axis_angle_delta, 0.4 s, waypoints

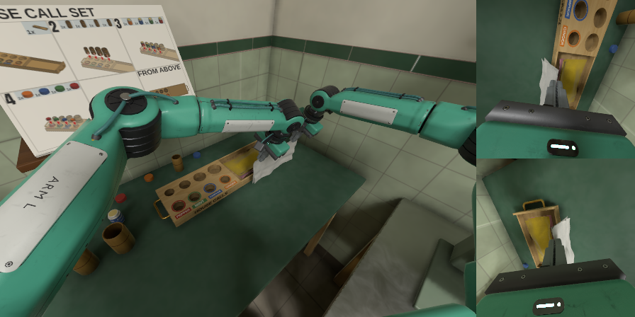R 734 -331 990, 32 19 -93, -80 -48 -37, 2. L 634 -169 989, 31 20 -93, 80 47 36, 2. Base. Head -8 40. Camera 140 -15 1415, 76 -10 -65, -14 -99 0

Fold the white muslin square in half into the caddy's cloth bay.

right position: 0.9 0.5 -1.1; rotation: 0.56 -0.83 0.07 1.6; gripper: 0.0
left position: 0.8 0.5 -1.1; rotation: 0.42 -0.86 0.28 1.5; gripper: 0.0
base: 0.0 0.0 0.0
